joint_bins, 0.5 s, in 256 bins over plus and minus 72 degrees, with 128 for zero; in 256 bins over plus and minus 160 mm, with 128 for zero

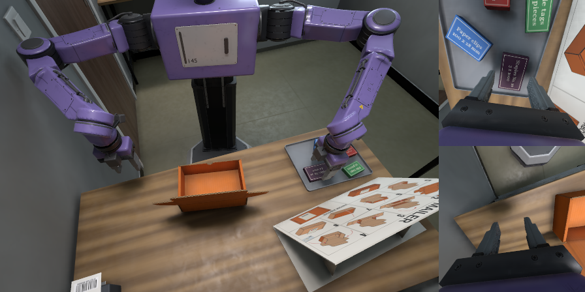R joints 102 63 76 110 -55 -102 73, 476 -273 976, 0 0 -100, -9 100 0, 50. L joints 107 71 56 106 -65 -85 -21, 469 363 890, 0 0 -100, 98 19 0, 68. Torso joints 772. Base. Camera 839 37 1579, -57 -2 -82, 3 100 -5

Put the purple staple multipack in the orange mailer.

128 128 128 128 128 128 128 136 124 126 126 125 124 135 126 185 128 128 128 128
